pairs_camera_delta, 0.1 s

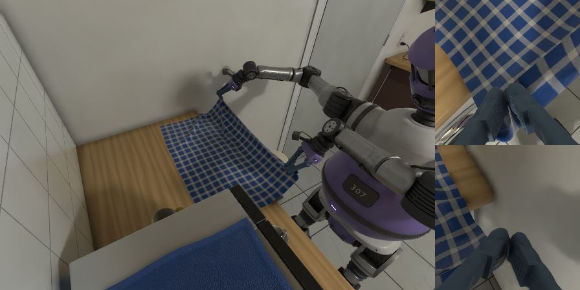R 12 -284 1237, -72 39 58, 21 -66 72, 1. L 269 84 848, -55 61 57, 2 -67 74, 2. Camera 744, 2 -73 -68

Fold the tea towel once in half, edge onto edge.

R: position x=+24 y=+16 z=+34 rotation rx=-0.6 ry=+2.1 rz=-1.6 grip=-1 | L: position x=+24 y=+16 z=+33 rotation rx=+0.1 ry=+3.1 rz=-1.9 grip=-2
